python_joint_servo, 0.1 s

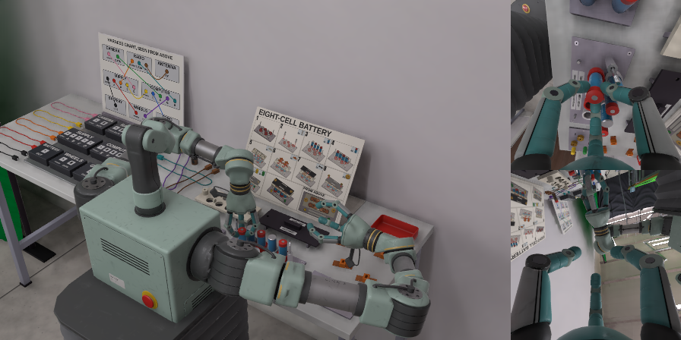R joints 65 67 -81 98 -23 69 11, 448 -187 230, 0 100 0, -70 0 71, 51, tips 0 -33 147, 29 16 146, -29 17 147. L joints 88 25 -96 111 -124 101 95, 428 66 84, -2 -1 -100, 76 64 -2, 20, tips 0 16 146, 16 -9 146, -16 -10 146. Torso joints 343. Base. Camera -717 -860 1263, 67 51 -55, 59 -81 -3
right.servo_j([1.138, 1.162, -1.420, 1.713, -0.396, 1.201, 0.194])
right.gripper.move(0.051)
right.move_thumb(0.000, -0.033, 0.147)
right.move_index(0.029, 0.016, 0.146)
right.move_middle(-0.029, 0.017, 0.147)
left.servo_j([1.533, 0.435, -1.672, 1.945, -2.173, 1.768, 1.666])
left.gripper.move(0.020)
left.move_thumb(0.000, 0.016, 0.146)
left.move_index(0.016, -0.009, 0.146)
left.move_middle(-0.016, -0.010, 0.146)
torso.move(0.343)
base.move(0.000, 0.000, 0.000)

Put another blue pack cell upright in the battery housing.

right.move_thumb(0.000, -0.034, 0.147)
left.servo_j([1.515, 0.436, -1.677, 1.936, -2.181, 1.753, 1.665])
left.gripper.move(0.005)
left.move_thumb(0.000, 0.001, 0.139)
left.move_index(-0.005, 0.001, 0.134)
left.move_middle(0.003, 0.002, 0.135)
